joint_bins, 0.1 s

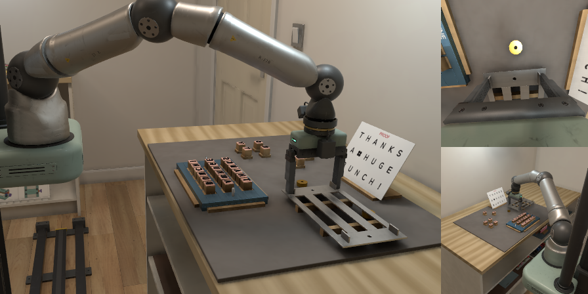R joints 45 62 27 57 -26 66 -110, 615 -373 40, 0 0 -100, 100 0 0, 103. Torso joints 521. Base. Camera 140 -1156 411, 30 90 -31, 95 -30 3

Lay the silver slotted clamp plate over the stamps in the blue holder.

129 123 129 133 129 128 129 214 128 128 128 128
